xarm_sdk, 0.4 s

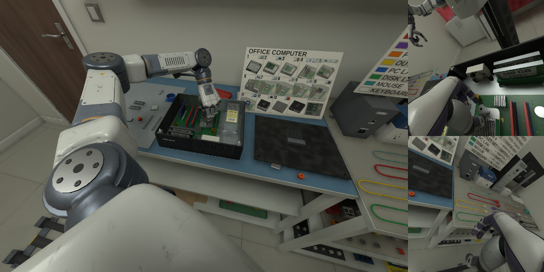R 421 -270 186, 0 0 -100, 100 0 0, 37, tips 15 20 124, 24 73 125, 6 73 125, -10 40 66, -22 39 60. L 467 406 78, 1 -1 -100, 40 92 0, 14, tips 15 -27 124, 15 -67 126, 6 -43 74, -10 -40 66, -21 -39 59. Base. Head 45 48. Camera 106 56 509, 47 48 -74, 71 -70 0
right.set_servo_cartesian([421.3, -269.6, 186.0, -179.8, 0.1, 90.0])
right.set_gripper_position(331)
right.move_thumb(14.5, 20.4, 124.0)
right.move_index(23.9, 72.6, 125.2)
right.move_middle(6.4, 72.9, 125.1)
right.move_ring(-9.9, 40.0, 65.9)
right.move_little(-21.6, 39.0, 59.6)
left.set_servo_cartesian([467.4, 405.6, 78.0, -180.0, 0.7, 156.4])
left.set_gripper_position(121)
left.move_thumb(14.9, -26.6, 124.1)
left.move_index(14.7, -67.3, 125.9)
left.move_middle(6.3, -43.2, 73.9)
left.move_ring(-10.2, -40.1, 65.7)
left.move_little(-21.3, -38.7, 59.3)
base.move(0.0, 0.0, 0.0)
head.move(45.2, 48.0)

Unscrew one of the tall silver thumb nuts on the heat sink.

right.set_servo_cartesian([421.2, -269.5, 186.3, -179.8, 0.1, 90.0])
right.set_gripper_position(332)
right.move_thumb(14.6, 20.3, 124.0)
right.move_index(23.7, 72.8, 125.0)
right.move_middle(6.4, 73.1, 125.2)
right.move_ring(-10.0, 40.2, 65.5)
right.move_little(-21.3, 39.1, 59.3)
left.set_servo_cartesian([466.7, 405.7, 77.7, -180.2, -0.1, 97.6])
left.set_gripper_position(120)
left.move_thumb(15.0, -27.7, 124.1)
left.move_index(14.6, -65.2, 125.3)
left.move_middle(6.2, -43.6, 73.9)
left.move_ring(-10.2, -40.0, 65.7)
left.move_little(-20.9, -38.7, 59.3)
base.move(-0.1, 0.1, 0.0)
head.move(45.1, 48.0)
